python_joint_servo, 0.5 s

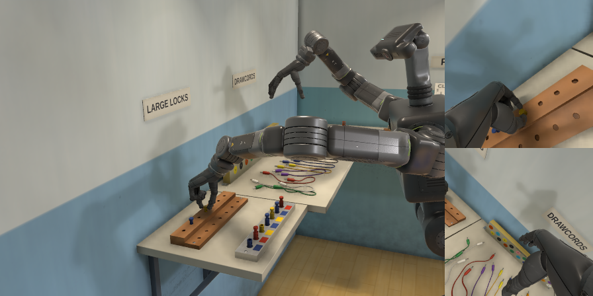R joints 118 60 -63 106 -96 102 -137, 480 -294 324, 0 0 -100, 100 0 0, 96, tips 15 -12 123, 21 106 124, 4 106 125, -13 107 122, -28 104 102. L joints 115 29 -119 78 79 -43 50, 674 155 49, 0 0 -100, -99 16 0, 5, tips 15 -32 124, 15 -60 126, 7 -43 74, -10 -41 66, -21 -39 60. Torso joints 178. Base. Camera 266 1295 583, 28 -92 -28, -96 -28 -4
right.servo_j([2.061, 1.043, -1.107, 1.852, -1.683, 1.784, -2.383])
right.gripper.move(0.096)
right.move_thumb(0.015, -0.012, 0.123)
right.move_index(0.021, 0.106, 0.124)
right.move_middle(0.004, 0.106, 0.125)
right.move_ring(-0.013, 0.107, 0.122)
right.move_little(-0.028, 0.104, 0.102)
left.servo_j([2.002, 0.510, -2.085, 1.364, 1.378, -0.759, 0.866])
left.gripper.move(0.005)
left.move_thumb(0.015, -0.032, 0.124)
left.move_index(0.015, -0.060, 0.126)
left.move_middle(0.007, -0.043, 0.074)
left.move_ring(-0.010, -0.041, 0.066)
left.move_little(-0.021, -0.039, 0.060)
torso.move(0.178)
base.move(0.000, 0.000, 0.000)

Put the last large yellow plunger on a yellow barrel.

left.servo_j([2.016, 0.516, -2.077, 1.371, 1.391, -0.775, 0.856])
left.gripper.move(0.000)
left.move_thumb(0.016, -0.040, 0.123)
left.move_index(0.017, -0.049, 0.123)
left.move_middle(0.007, -0.043, 0.072)
left.move_ring(-0.010, -0.041, 0.063)
left.move_little(-0.021, -0.039, 0.058)
